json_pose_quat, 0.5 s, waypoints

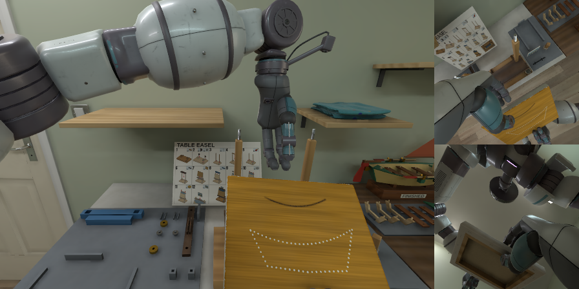R 444 -150 1064, 70 1 71, -71 -1 70, 12, tips 23 45 151, 33 77 154, 9 77 153. L 613 -134 1227, -71 -1 -71, -71 0 71, 34, tips 22 -31 153, 33 -85 155, 9 -85 154. Base. Head 0 20. Camera 242 0 1389, 94 0 -34, 0 -100 0
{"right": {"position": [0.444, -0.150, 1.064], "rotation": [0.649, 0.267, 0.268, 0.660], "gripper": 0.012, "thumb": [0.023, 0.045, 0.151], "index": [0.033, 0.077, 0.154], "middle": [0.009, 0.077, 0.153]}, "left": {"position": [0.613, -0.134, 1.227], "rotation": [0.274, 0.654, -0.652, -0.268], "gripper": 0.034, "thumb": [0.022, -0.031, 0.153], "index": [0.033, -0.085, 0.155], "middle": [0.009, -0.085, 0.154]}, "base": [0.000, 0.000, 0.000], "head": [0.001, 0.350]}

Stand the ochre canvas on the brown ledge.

{"right": {"position": [0.444, -0.151, 1.065], "rotation": [0.649, 0.266, 0.267, 0.661], "gripper": 0.000, "thumb": [0.026, 0.060, 0.146], "index": [0.032, 0.068, 0.151], "middle": [0.009, 0.068, 0.149]}, "left": {"position": [0.603, -0.146, 1.186], "rotation": [0.300, 0.636, -0.622, -0.342], "middle": [0.009, -0.086, 0.154]}, "head": [-0.002, 0.351]}
